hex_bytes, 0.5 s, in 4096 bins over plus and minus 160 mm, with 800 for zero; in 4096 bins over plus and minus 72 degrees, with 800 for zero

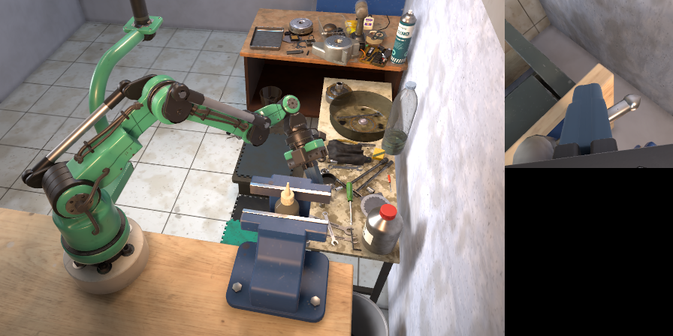R 112 609 516, 32 61 -73, 77 -61 -17, 0. Camera 654, -3 72 69, 100 4 0

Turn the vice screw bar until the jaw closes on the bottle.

59060354F800800800FFF
